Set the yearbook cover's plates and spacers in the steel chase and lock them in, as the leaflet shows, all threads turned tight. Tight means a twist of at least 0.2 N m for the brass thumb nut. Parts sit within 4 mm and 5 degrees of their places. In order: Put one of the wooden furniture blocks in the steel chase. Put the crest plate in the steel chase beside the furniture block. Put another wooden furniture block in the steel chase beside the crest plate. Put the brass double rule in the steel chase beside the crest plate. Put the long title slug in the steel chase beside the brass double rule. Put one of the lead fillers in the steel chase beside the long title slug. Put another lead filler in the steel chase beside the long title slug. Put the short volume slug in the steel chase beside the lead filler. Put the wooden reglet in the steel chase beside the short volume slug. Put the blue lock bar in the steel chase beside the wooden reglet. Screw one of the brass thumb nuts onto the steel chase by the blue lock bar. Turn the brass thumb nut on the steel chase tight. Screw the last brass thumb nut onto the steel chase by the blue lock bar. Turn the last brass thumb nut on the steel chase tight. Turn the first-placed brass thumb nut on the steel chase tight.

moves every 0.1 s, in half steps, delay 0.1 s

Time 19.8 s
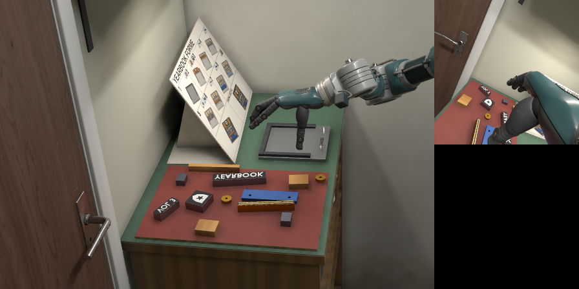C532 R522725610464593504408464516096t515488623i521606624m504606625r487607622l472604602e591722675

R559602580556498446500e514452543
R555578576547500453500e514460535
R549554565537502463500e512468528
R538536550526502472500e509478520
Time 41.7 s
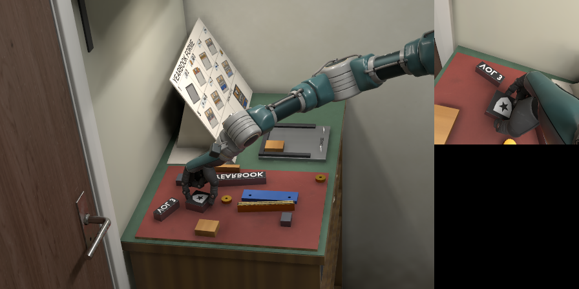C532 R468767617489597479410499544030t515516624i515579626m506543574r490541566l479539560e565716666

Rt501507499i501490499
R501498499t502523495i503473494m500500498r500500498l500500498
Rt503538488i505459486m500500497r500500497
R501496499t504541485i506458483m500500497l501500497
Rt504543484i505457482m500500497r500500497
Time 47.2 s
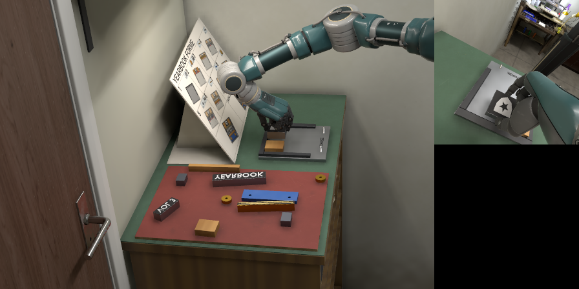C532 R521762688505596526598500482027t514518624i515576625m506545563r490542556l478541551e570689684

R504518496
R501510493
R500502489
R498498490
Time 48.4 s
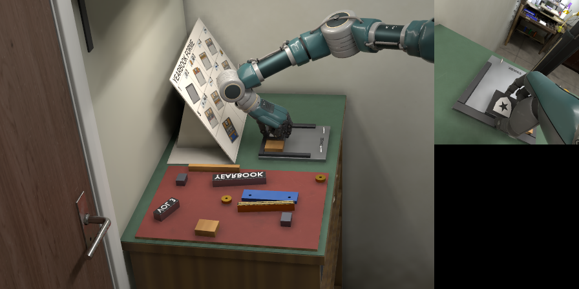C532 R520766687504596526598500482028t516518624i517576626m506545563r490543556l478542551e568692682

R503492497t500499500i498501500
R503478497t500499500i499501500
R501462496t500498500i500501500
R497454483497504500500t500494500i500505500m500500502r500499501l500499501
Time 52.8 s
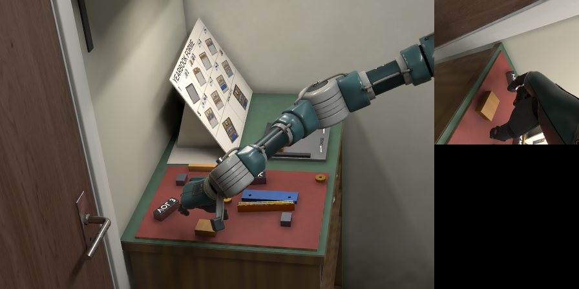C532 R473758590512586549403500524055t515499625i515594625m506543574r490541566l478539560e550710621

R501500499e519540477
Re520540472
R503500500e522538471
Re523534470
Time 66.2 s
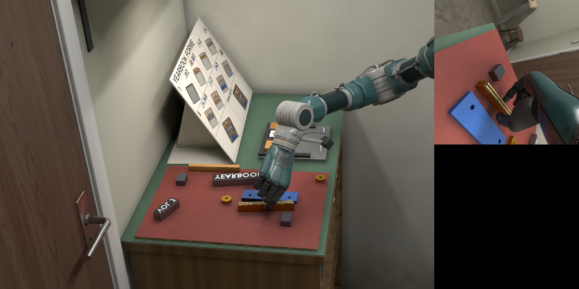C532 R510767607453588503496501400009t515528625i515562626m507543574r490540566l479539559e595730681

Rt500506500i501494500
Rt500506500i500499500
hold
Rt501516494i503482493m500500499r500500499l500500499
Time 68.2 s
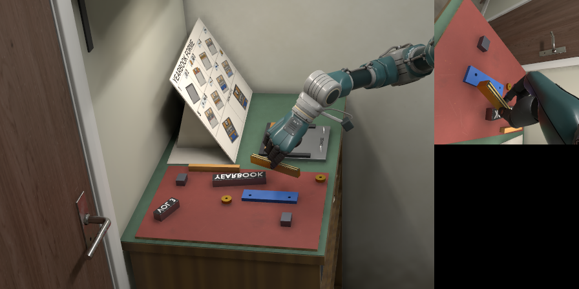C532 R520754638464587533434501425000t515537624i516558626m507545563r490542556l478542551e614723694

R532496612504576504500
R532498612504576501500
R532498612504578501500
R532496612506576500500
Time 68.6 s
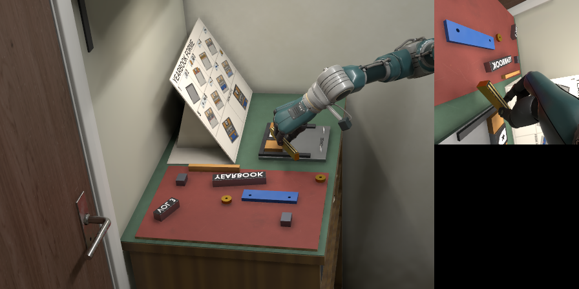C532 R527754663486586549404500472000t515537624i516558626m507545563r490542556l478542551e623721696

R529498601506568500500
R524502586506556500500
R516516559504540498500
R511526535504526498500
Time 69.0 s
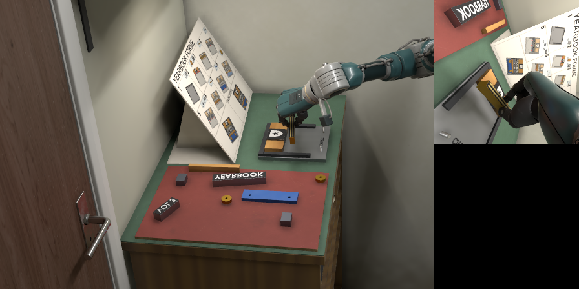C532 R533756682507585552401500513000t515537624i516558626m507545563r490542556l478542551e625722696

R506520514
hold
R503498500500500500500
hold
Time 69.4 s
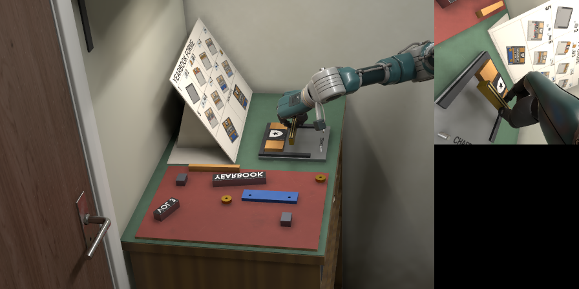C532 R534759684510585552402501518000t515537624i516558626m507545563r490542556l478542551e625723695

hold
R504500496502500507500
R507506493503498514500
R508514494
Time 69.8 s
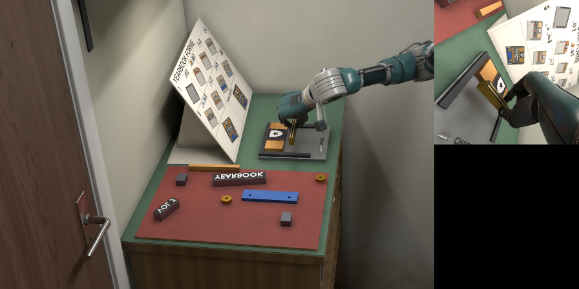C532 R534760684506584553402496518000t515537624i516558626m507545563r490542556l478542551e628723695

R504518496500500506500
R500522497
R500520497500500500500t506537479r500501500
R501512493
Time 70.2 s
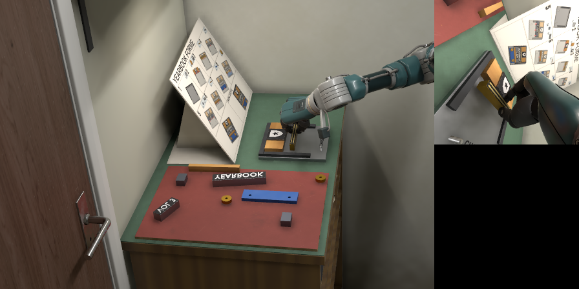C532 R534765684504585553402494518000t515537624i516558626m507545563r490542556l478542551e630725694

R501504490
R501500493496500502500
R501502499492500503500
R503504500490500502500
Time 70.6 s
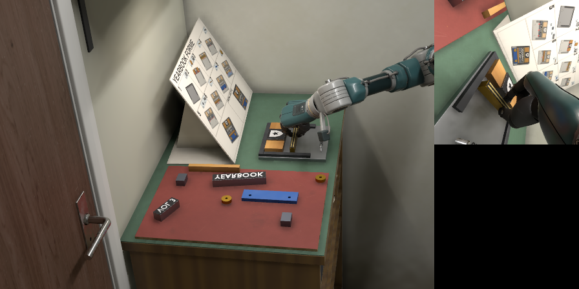C532 R534766683503586550402494518000t515537624i516558626m507545563r490543556l478542551e630725694

R503504500490500502500
hold
hold
hold
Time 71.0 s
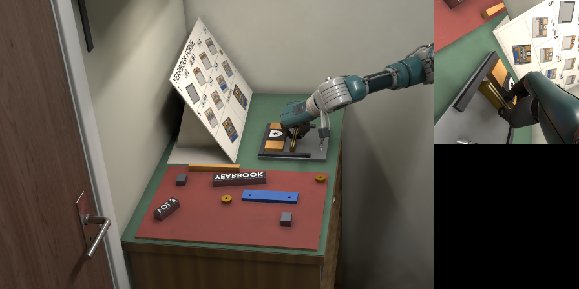C532 R534767684503589546402494518000t515537624i516558626m507545563r490543556l478542551e632725694

R501500499t503521492i504476490
Rt501500500i500499500
R503500497t500499500i500501500
R503500497499498501500t500499500i500501500
R504498498496496507500t500499499i500501499
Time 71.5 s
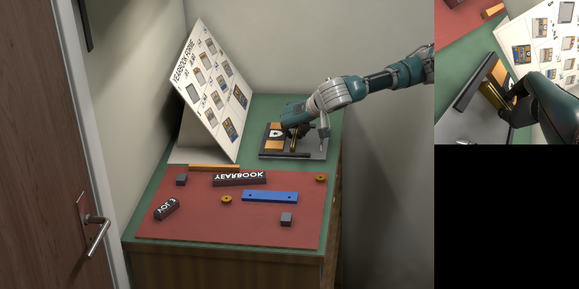C532 R534767683503588547402493518003t515534624i516560626m507545563r490543556l478542551e632724694

R506496497492494514500t500498499i499502499
R507494498488492522500t500495500i499505499m500499504r500498503l500498503
R508494500484490526500r500497504
R508496500484490526500t500498501i499502500m500499507r500498506l501498506
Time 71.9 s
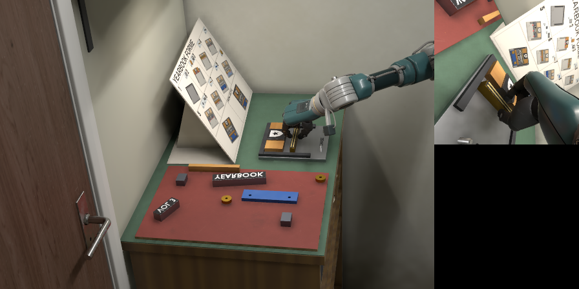C532 R535767684490591540402483514008t515531624i515563625m507544565r490542558l478541552e641720696

R508496500485492525500m499500504r500500504l501500504
R506496500485492525500i500499500m499501504r500500503l501500502
R507496501485492527500m500500502r500500502l500500502
R509498503487494526500m500500502r500500502
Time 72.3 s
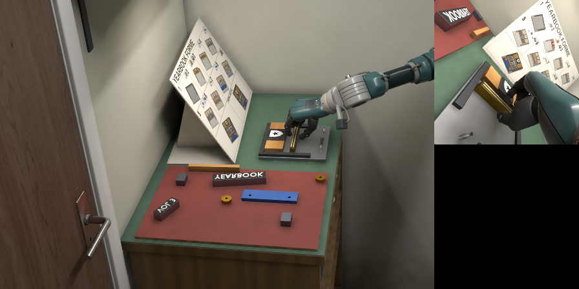C532 R535766684471591528406466511010t515530625i515565625m506544570r490540563l479540557e653721692

R507498501485496525500m500500502r500500502l500500502
R507498501484496526500m500500502r500500502
R506498503485496527500m500500502
R497500503488498524500l501499501
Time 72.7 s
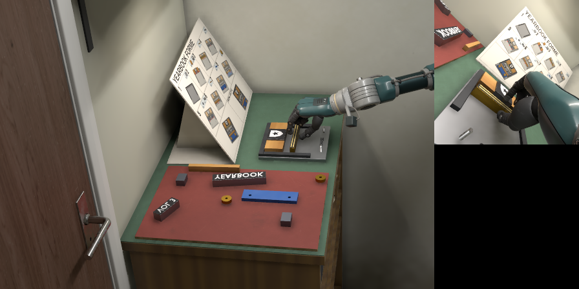C532 R536766684453587517414451513009t515530625i515564625m506544573r490540566l478540559e662726684

R486500503491500516500
R477500504495500509500
R473498505
R475498504
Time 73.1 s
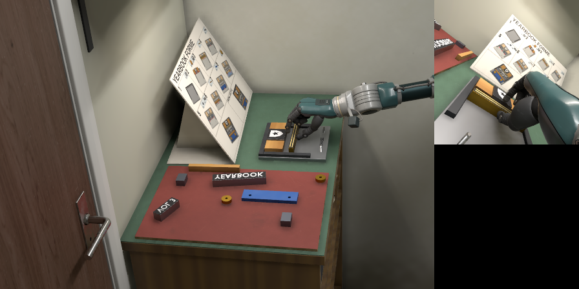C532 R533766685444582511420443515010t515529625i515564625m506544574r490540566l479539560e661731682

R477500504
hold
R496498499
Rt501503499
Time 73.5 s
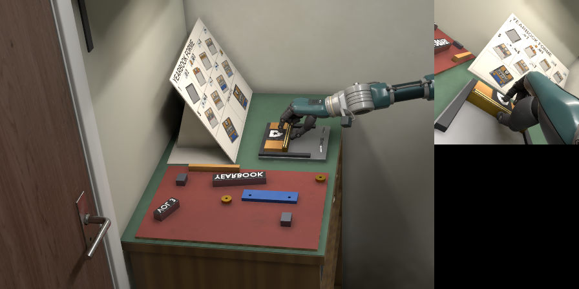C532 R529765685444582511420443515011t515528625i515564625m506544574r490540566l479539560e658731683

hold
R499498499t501501499i500503500
R506490497t501494499i500508500
R513476498500500497500t501487499i500513500
R510458498498500487500t500483500i500516500e496436554
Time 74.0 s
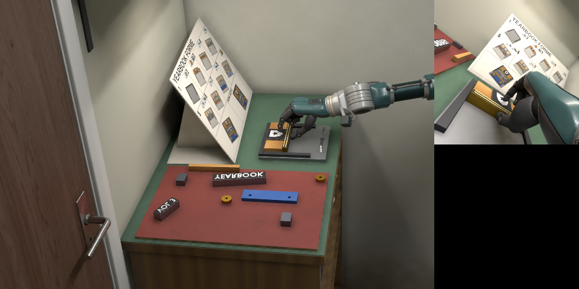C532 R530764686444582511419443515018t516524624i515570625m506544574r490540566l479539560e659729684

R501446496498500479500t500488500e473404579
R487446482498496473500e447390582
R475454468499492472500t500499500
R469474460503488476500
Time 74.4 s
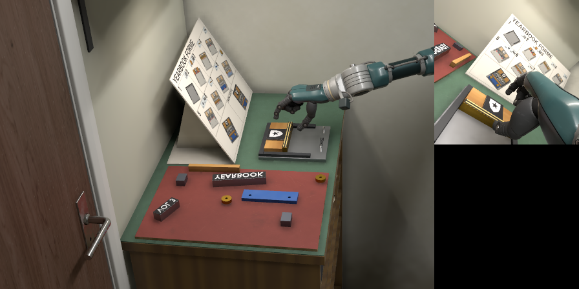C532 R530754684457590509411456515039t516510624i515583625m506544574r490540566l479539560e649708700

R467494456505486483500
R466502457507488487500e430460522
R468502459507486487500e439490509
R466502457508478488500e450520497
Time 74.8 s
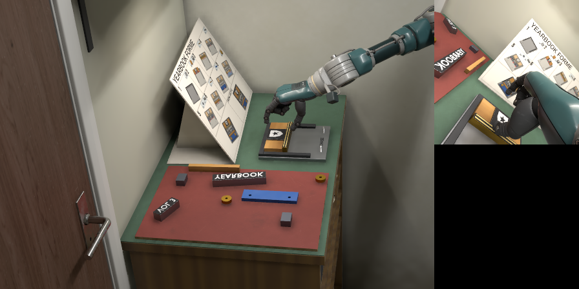C532 R522753675468594509405468504038t515510624i515583625m506544574r490540566l479539560e633700705

R465504453508472488500e454546487
R462504450508470488500e451560479
R460504443508462488500e444550478
R456504439512446487500e434528482
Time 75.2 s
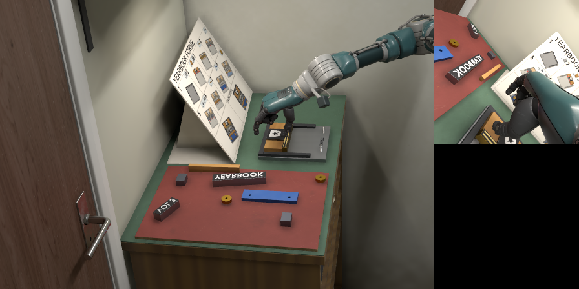C532 R514754665475597509404477483038t515510624i515583625m506544574r490540566l479539560e622711701

R456504442515434490500
R462504447514428494500
R467504453513426495500
R469502457513426498500
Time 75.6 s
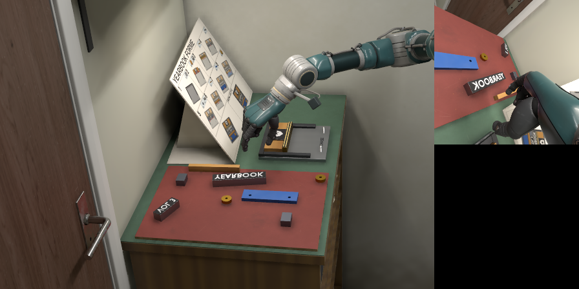C532 R505755653478597509423488437038t515510624i515583625m506544574r490540566l479539560e607714697

R470502458511426500500
R472502457513426501500
R475502460511430502500
R478502465510438504500
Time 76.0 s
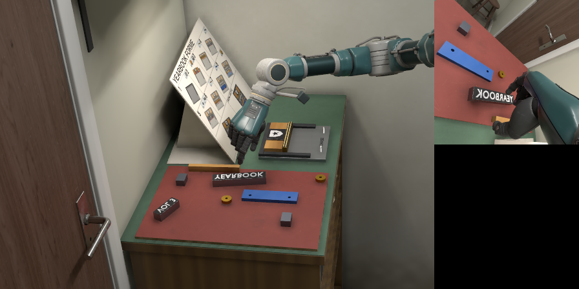C532 R498756644475597505467496406038t515510624i515583625m506544574r490540566l479539560e591717689

R482506472507452504500
R488516481506466503500
R494520489504480501500
R500510494
